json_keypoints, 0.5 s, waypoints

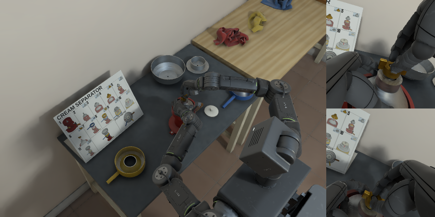R 587 -246 1027, 9 24 -97, 99 -15 6, 9, tips 13 28 103, 19 45 103, 6 54 106, -9 36 47, -19 35 43. L 582 -240 974, 30 -77 -56, -93 -36 0, 72, tips 12 3 105, 20 -81 106, 6 -82 106, -9 -34 55, -18 -33 50. Base. Camera 25 467 2117, 43 -43 -80, -71 -71 0
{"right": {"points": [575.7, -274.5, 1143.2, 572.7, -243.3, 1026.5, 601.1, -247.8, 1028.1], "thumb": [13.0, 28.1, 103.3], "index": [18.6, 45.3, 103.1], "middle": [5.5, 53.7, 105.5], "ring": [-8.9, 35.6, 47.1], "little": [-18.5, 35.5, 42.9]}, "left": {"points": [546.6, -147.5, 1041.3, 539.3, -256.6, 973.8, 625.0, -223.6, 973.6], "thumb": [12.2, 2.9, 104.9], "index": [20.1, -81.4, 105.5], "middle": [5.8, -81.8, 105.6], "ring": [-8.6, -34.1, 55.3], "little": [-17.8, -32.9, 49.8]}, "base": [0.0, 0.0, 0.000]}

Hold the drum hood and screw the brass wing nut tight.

{"right": {"points": [576.5, -274.8, 1147.5, 575.4, -243.8, 1030.9, 599.8, -247.6, 1032.3], "thumb": [12.9, 30.1, 104.2], "index": [19.8, 47.6, 105.4], "middle": [5.0, 47.3, 104.8], "ring": [-7.9, 33.6, 55.1], "little": [-17.5, 32.5, 49.9]}, "left": {"points": [546.1, -147.3, 1041.7, 538.8, -256.4, 974.2, 624.5, -223.4, 974.1], "index": [20.1, -81.5, 105.5], "middle": [5.8, -81.7, 105.6], "ring": [-8.7, -33.9, 54.7], "little": [-17.4, -32.9, 49.9]}, "base": [0.2, -0.3, 0.000]}
